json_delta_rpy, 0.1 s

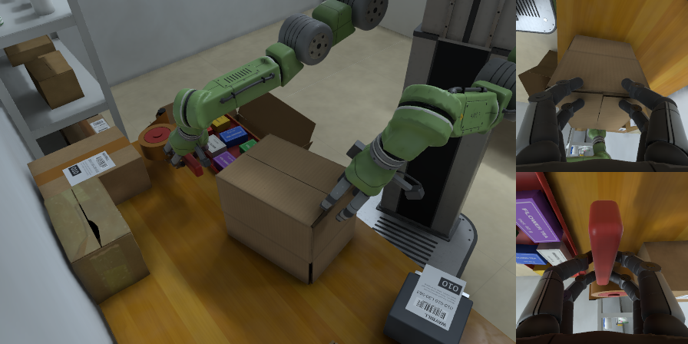R 556 -476 837, -14 -50 -85, 96 -28 0, 15, tips 18 -14 146, 18 17 146, -18 17 146, -18 -15 147. L 563 -12 956, 2 -43 -90, 100 6 0, 55, tips 19 36 147, 18 -35 147, -18 -36 147, -18 35 146. Base. Camera 1058 217 1536, -55 -48 -69, -61 79 -7

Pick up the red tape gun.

{"right": {"position": {"x": -0.4, "y": 0.1, "z": 18.5}, "grip": 0.00}, "left": {"grip": 0.43}}
